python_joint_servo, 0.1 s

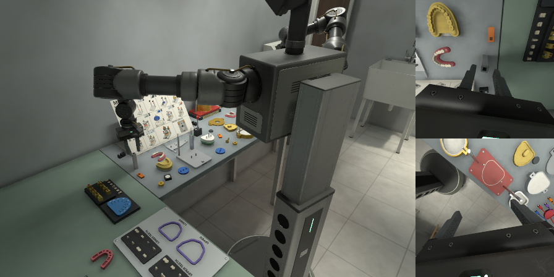R joints 128 52 -132 124 -68 13 -90, 431 -371 250, 0 1 -100, 91 -42 0, 110. L joints 100 62 -124 97 -65 2 123, 463 500 104, 0 0 -100, 1 100 0, 38. Torso joints 835. Base. Camera -590 758 755, 73 -46 -50, -53 -85 0
right.servo_j([2.236, 0.903, -2.308, 2.159, -1.194, 0.228, -1.563])
right.gripper.move(0.110)
left.servo_j([1.752, 1.091, -2.167, 1.688, -1.129, 0.034, 2.145])
left.gripper.move(0.038)
torso.move(0.835)
base.move(0.000, 0.000, 0.000)

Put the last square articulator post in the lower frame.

right.servo_j([2.235, 0.902, -2.308, 2.158, -1.193, 0.228, -1.563])
left.servo_j([1.697, 1.079, -2.169, 1.660, -1.081, 0.020, 2.114])
